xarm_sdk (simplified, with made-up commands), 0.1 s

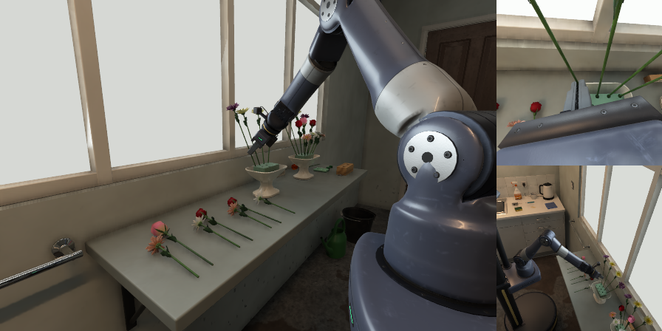R 537 -470 188, 66 -29 -69, -10 -95 30, 3. Base. Camera 205 390 324, 36 -91 -21, -93 -37 0
arm.set_servo_cartesian([536.6, -470.2, 188.3, 156.6, -41.1, 9.7])
arm.set_gripper_position(20)
base.move(0.0, 0.0, 0.0)

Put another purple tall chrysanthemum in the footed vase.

arm.set_servo_cartesian([532.1, -474.2, 172.6, 156.6, -41.1, 9.7])
arm.set_gripper_position(37)
base.move(0.0, -0.1, 0.0)
